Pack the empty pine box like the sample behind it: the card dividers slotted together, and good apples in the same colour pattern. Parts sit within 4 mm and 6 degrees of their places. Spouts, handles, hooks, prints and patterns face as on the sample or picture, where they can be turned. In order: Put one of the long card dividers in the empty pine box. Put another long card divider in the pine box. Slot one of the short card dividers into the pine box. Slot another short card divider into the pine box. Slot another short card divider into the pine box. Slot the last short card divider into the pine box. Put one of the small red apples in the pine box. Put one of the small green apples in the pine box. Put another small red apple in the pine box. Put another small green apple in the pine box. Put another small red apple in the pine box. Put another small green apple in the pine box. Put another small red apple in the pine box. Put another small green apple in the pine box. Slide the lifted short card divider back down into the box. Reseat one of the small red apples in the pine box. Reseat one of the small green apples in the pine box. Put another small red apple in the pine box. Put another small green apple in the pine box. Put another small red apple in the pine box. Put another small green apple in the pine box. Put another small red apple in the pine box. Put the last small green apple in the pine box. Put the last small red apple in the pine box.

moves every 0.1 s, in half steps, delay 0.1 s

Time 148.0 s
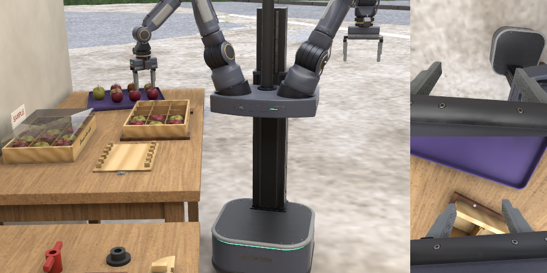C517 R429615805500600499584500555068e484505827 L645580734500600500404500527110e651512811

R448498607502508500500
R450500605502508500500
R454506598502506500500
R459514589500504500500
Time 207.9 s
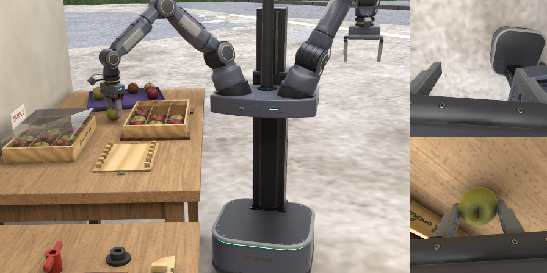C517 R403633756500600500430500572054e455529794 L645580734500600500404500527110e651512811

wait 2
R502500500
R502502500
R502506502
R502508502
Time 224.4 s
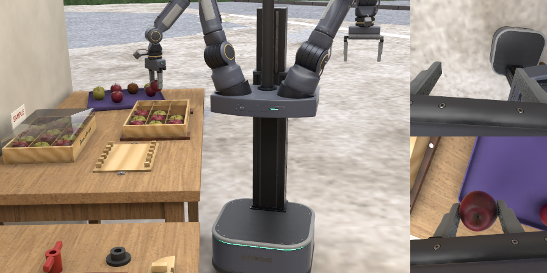C517 R442619818500600500441499580054e492504837 L645580734500600500404500527110e651512811

R538490389498494498500
R538490391498494500500
R538490391498494500500
R538488391498494500500
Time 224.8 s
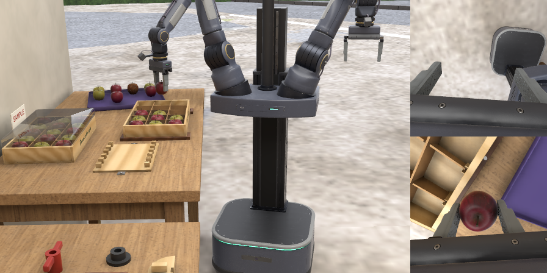C517 R450617795500600500437500578054e490504836 L645580734500600500404500527110e651512811

R536488392
R536490392500496500500
R538490391500494498500
R538490393498492498500
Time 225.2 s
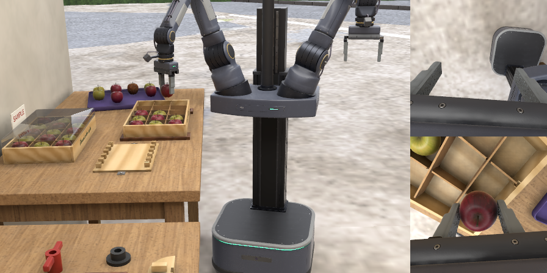C517 R457615772500600500434499575054e485505827 L645580734500600500404500527110e651512811

R536492392498494500500
R535498398498494500500
R534508404
R526528429
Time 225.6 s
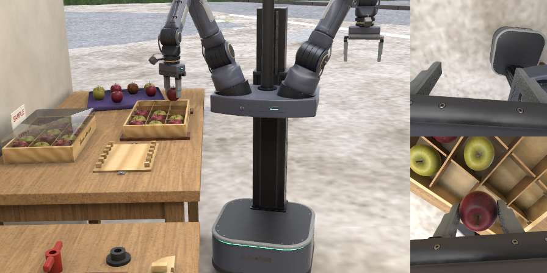C517 R465614751500600500431500572054e481506812 L645580734500600500404500527110e651512811

R516546452
R508550475
R501542492
R500524502500498502500
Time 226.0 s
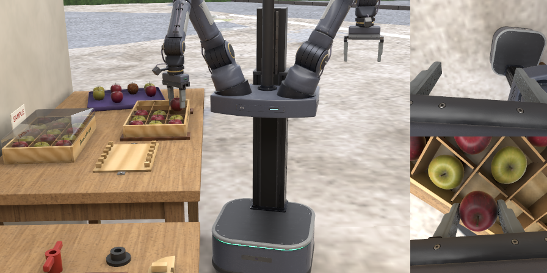C517 R468623741501600500431501572054e479510798 L645580734500600500404500527110e651512811

R499508504
R499500504500500500500
hold
R500498502
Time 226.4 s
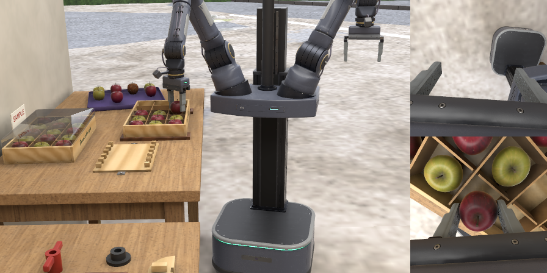C517 R468625742500600500431500572054e478511796 L645580734500600500404500527110e651512811

hold
R502502502
R500508502
R500512502
R500512502
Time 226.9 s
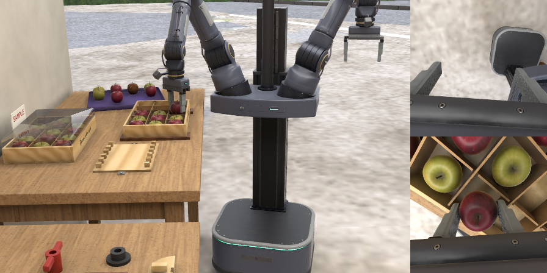C517 R468626742500600500431500572054e478511795 L645580734500600500404500527110e651512811

R502510502
R500510502
R500510502
R500512502
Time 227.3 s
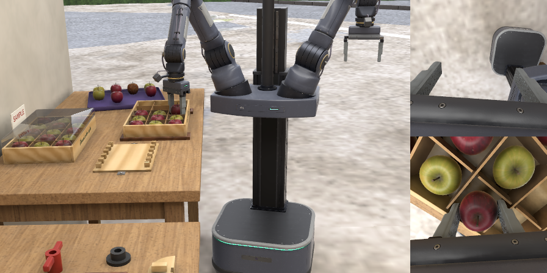C517 R468628742500600500431500572054e478512794 L645580734500600500404500527110e651512811

R502512502
R500510502
R500510502
R500510502
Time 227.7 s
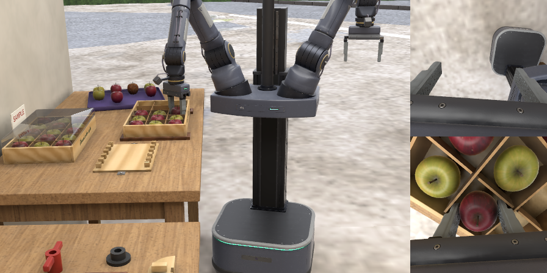C517 R468631742500600500431500572054e477513792 L645580734500600500404500527110e651512811

R502510502500500500510
R502508502500500500503
hold
hold
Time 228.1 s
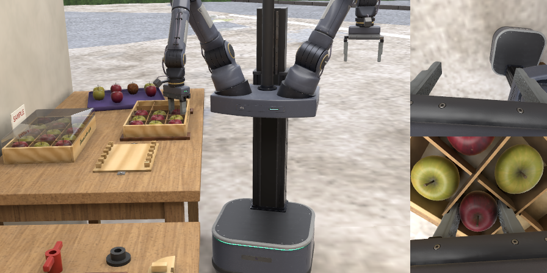C517 R468633742500600500431500572054e477514790 L645580734500600500404500527110e651512811

R500498502
hold
hold
hold
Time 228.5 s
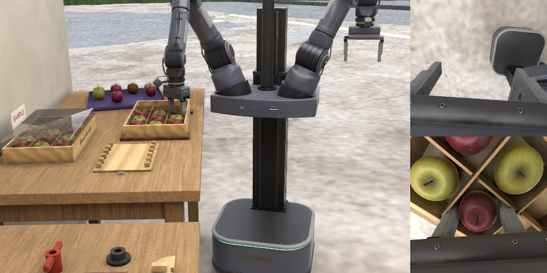C517 R468633742500600500431500572057e477514790 L645580734500600500404500527110e651512811

hold
hold
R500476502
R500452502
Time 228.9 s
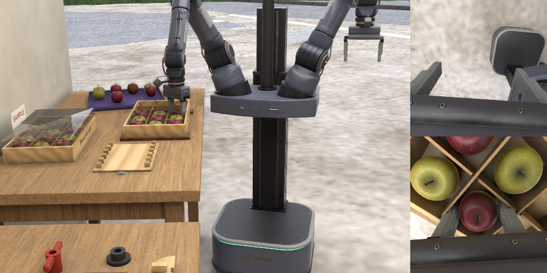C517 R468633742500600500431500572057e477514790 L645580734500600500404500527110e651512811

R500432502
R497428506
R485436518
R468452535500500500511
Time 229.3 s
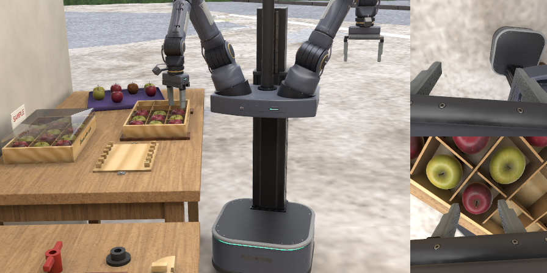C517 R468620742500600500431500572057e479510798 L645580734500600500404500527110e651512811

R448472560
R433484578
R421492586
R423498587
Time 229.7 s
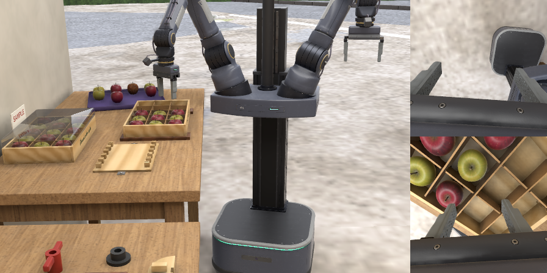C517 R458614752500600500431500572068e479507810 L645580734500600500404500527110e651512811

R421500588
R423500585
R423500585
R423500587
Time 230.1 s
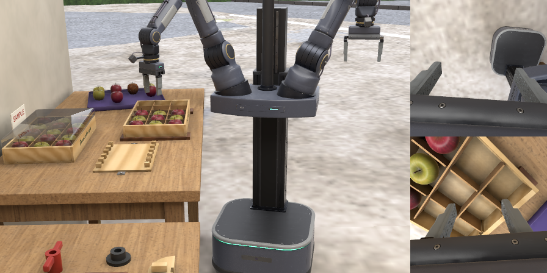C517 R440614772500600500431501572068e480506818 L645580734500600500404500527110e651512811

R421500586
R421500586
R421500586
R423498585
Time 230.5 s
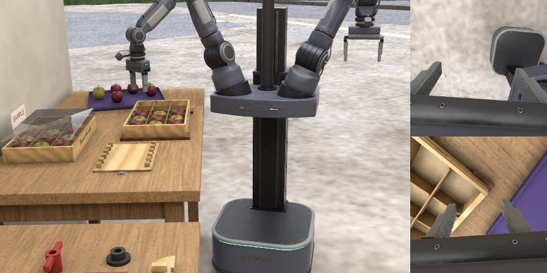C517 R424614789500600499431501572068e478507819 L645580734500600500404500527110e651512811

R423500587
R421500586
R421500586
R421500586
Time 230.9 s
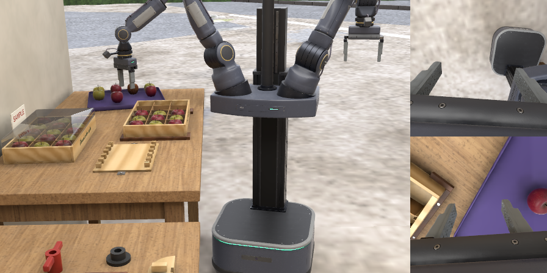C517 R408614807501600500431501572068e472510817 L645580734500600500404500527110e651512811

R423500585
R425500585
R423500587
R423500585
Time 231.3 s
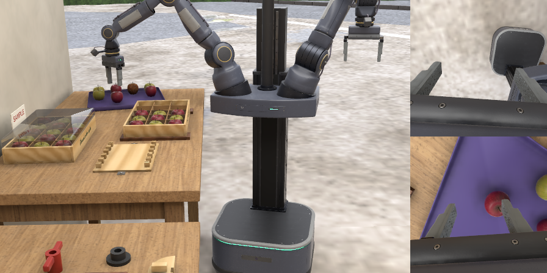C517 R392615824501600500431501572068e461517816 L645580734500600500404500527110e651512811

R425500585
R428502581
R433510576
R441518565
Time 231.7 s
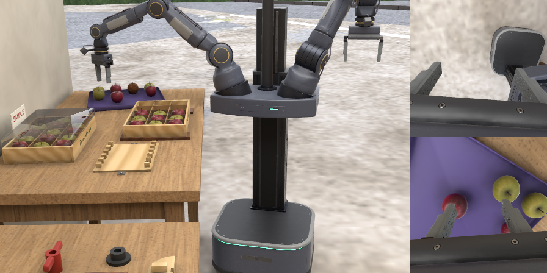C517 R379615839501600500431501572068e449529820 L645580734500600500404500527110e651512811

R460524546
R475524526
R490514511
R498504502
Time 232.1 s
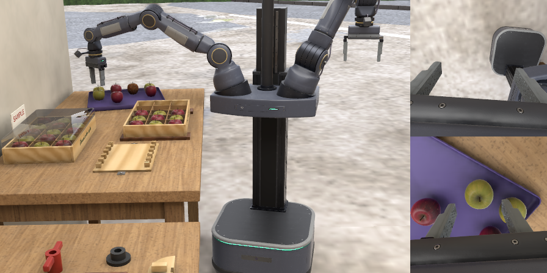C517 R369620850501600500431501572068e440541825 L645580734500600500404500527110e651512811

hold
hold
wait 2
R502514498
R504532499
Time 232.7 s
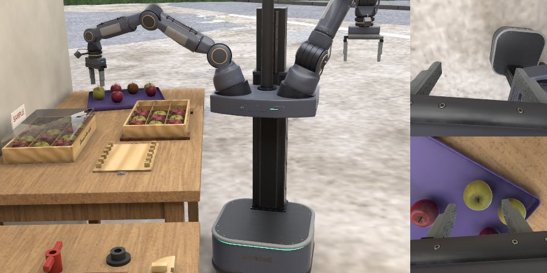C517 R369620849500600500431500572068e440541825 L645580734500600500404500527110e651512811

R504550499
R502552500
R502546500
R502532500
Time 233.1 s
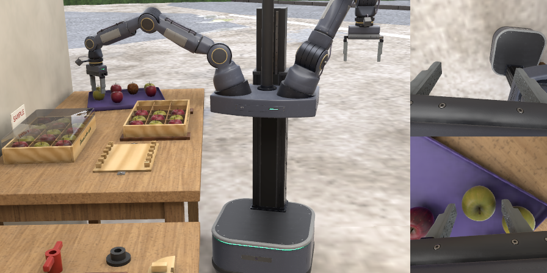C517 R369630849500600500431500572068e439544825 L645580734500600500404500527110e651512811

R502516500
hold
hold
R502498500500498500480
hold
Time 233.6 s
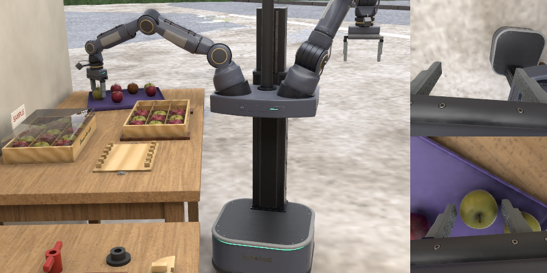C517 R369634849500600500431500572068e438546825 L645580734500600500404500527110e651512811

hold
hold
hold
hold
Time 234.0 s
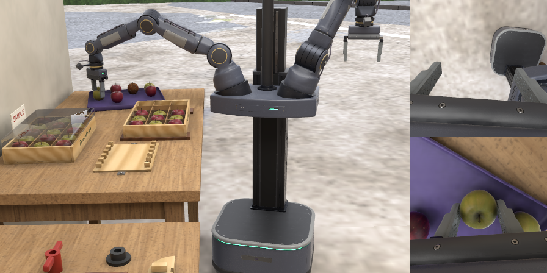C517 R369634849500600500430501571052e437546825 L645580734500600500404500527110e651512811

R502498500500500500495
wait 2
R502476500
R502454498
R510434485
R526434468
R544444442
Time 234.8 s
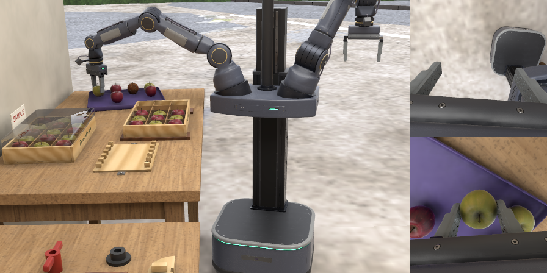C517 R370627848500600500430500571052e440542824 L645580734500600500404500527110e651512811

R557462424
R563478411
R565486409
R568490408
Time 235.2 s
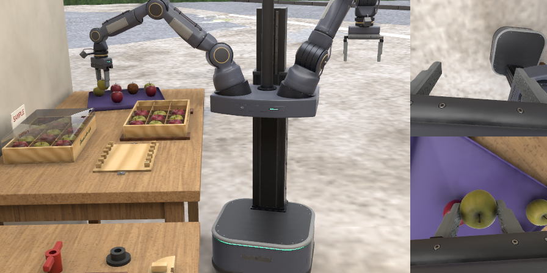C517 R380618834500600500430500571052e449528818 L645580734500600500404500527110e651512811

R567488410
R565490411
R565490409
R565490409
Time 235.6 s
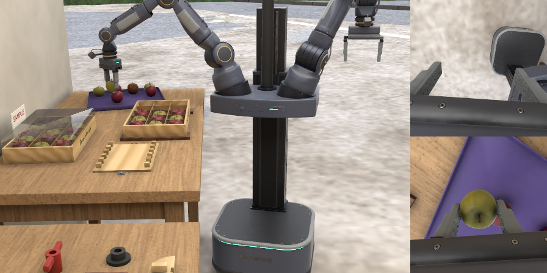C517 R393617815500600500430500571052e460518814 L645580734500600500404500527110e651512811

R565490411
R565490411
R565490409
R565490411
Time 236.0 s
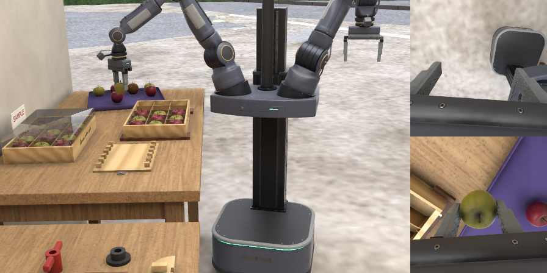C517 R405615799500600500430500571052e469512813 L645580734500600500404500527110e651512811

R565492411
R565492411
R563494413
R560502417
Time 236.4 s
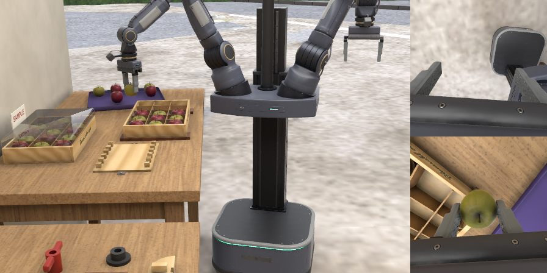C517 R420613778500600500430500571052e474509812 L645580734500600500404500527110e651512811

R555514426
R542532442
R526546464
R513550484
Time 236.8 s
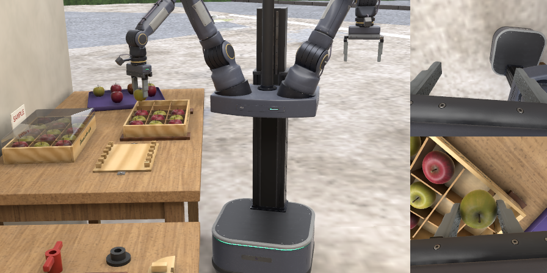C517 R431616763500600500430500571052e475510807 L645580734500600500404500527110e651512811

R505540495
R502522502
hold
hold
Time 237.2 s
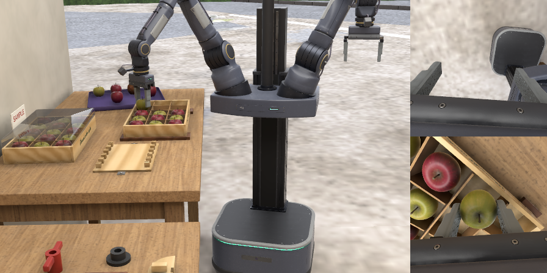C517 R432625761500600500430500571052e472512801 L645580734500600500404500527110e651512811

R500498502
hold
R500504500
R500508500
R500510500
